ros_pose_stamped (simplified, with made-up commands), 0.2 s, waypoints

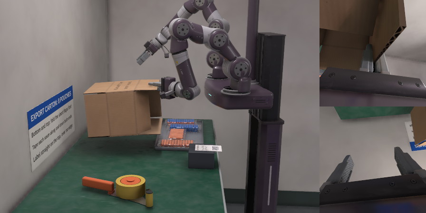R 475 -362 380, 71 0 -70, 0 100 0, 94. L 427 54 314, 73 -68 0, 0 0 100, 7. Base. Camera 530 1924 658, -7 -97 -23, -100 7 0
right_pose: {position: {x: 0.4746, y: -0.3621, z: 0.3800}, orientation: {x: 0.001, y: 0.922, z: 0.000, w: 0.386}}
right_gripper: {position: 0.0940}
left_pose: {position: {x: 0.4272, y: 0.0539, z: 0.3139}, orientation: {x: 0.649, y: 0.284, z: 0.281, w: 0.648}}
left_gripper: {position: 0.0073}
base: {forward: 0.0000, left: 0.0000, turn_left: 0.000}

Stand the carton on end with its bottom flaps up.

right_pose: {position: {x: 0.4746, y: -0.3620, z: 0.3913}, orientation: {x: 0.001, y: 0.922, z: 0.000, w: 0.386}}
left_pose: {position: {x: 0.4271, y: 0.0540, z: 0.3263}, orientation: {x: 0.647, y: 0.281, z: 0.283, w: 0.650}}
left_gripper: {position: 0.0000}
base: {forward: 0.0001, left: 0.0001, turn_left: 0.000}
